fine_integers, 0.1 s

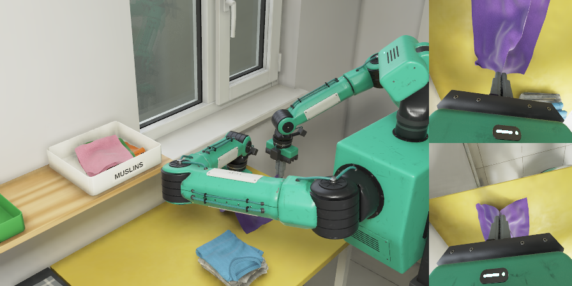R 592 -176 869, 0 1 -100, -100 -4 0, 2. L 590 49 869, 1 1 -100, -100 5 -1, 2. Base. Camera -458 1077 1907, 65 -58 -49, -67 -75 0
59176,-17633,86852,-22595,21721,14,183,59004,4920,86936,-21558,22695,-1,228,0,0,0

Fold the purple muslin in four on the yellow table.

59513,-17613,88739,-22519,21859,-45,0,59415,5152,88838,-21809,22531,56,531,6,0,2
